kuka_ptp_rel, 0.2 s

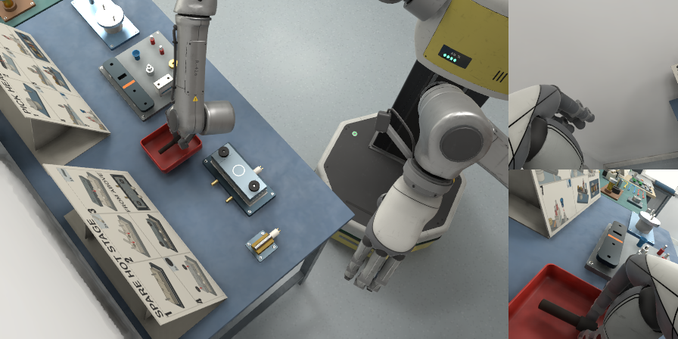R joints 76 79 -114 93 -114 71 -24, 489 -577 27, 16 -6 -99, -37 -93 0, 3, tips 16 37 134, 17 63 135, 7 48 68, -11 46 60. L joints 95 25 -48 90 59 -109 73, 674 -54 492, 0 0 -100, -100 0 0, 104, tips 9 10 133, 25 -112 135, 7 -113 135, -11 -113 131. Torso joints 741. Camera 968 -124 1280, -36 -17 -92, -48 88 3

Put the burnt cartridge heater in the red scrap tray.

R: PTP_REL {A1 -0.81, A2 -0.80, A3 0.02, A4 -0.44, A5 -0.72, A6 -0.41, A7 1.15}
R: GRIP(0.0)
R: SET_thumb({thumb_x 0.0, thumb_y 0.9, thumb_z 0.0})
